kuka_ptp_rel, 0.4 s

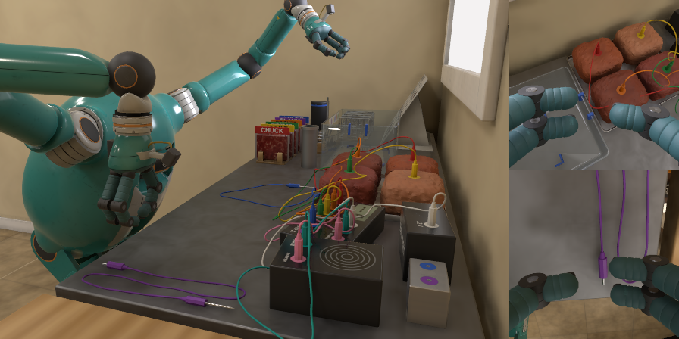R joints 59 123 -24 112 -62 88 -67, 393 -439 87, -3 -4 -100, 0 -100 4, 22, tips 0 -20 130, 12 19 131, -12 19 131. L joints 139 91 -65 88 -74 79 -83, 596 293 348, 66 -35 -66, -48 -88 0, 22, tips 0 20 130, 12 -20 131, -12 -19 130. Torso joints 345. Base. Camera 803 -980 346, -34 91 -26, 94 34 -1

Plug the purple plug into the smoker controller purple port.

R: PTP_REL {A1 -0.02, A2 3.84, A3 -11.87, A4 5.38, A5 -1.50, A6 -11.42, A7 -2.02}
R: GRIP(22.5)
L: GRIP(22.1)
